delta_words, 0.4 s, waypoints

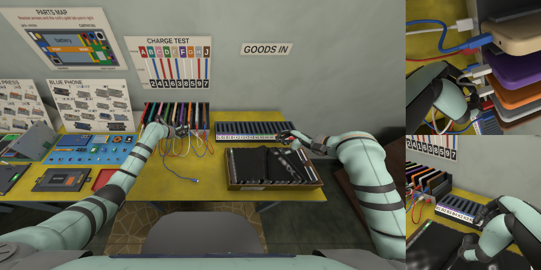R 280 427 284, -57 82 2, 4 0 100, 14, tips 14 21 90, 14 58 92, 5 37 63. L -70 551 479, 82 4 58, 0 -100 7, 0, tips 13 -34 90, 16 -48 90, 5 -38 53. Base. Head 0 49. Camera 1442, 0 78 62, 100 0 0

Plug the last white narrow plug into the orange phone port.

R down 2 away 4 tipaway 0 open 1t500500500i499500499m500500500 L left 2 near 2 tipaway 0 open 49t500537514i497464513m500501509 B500500500
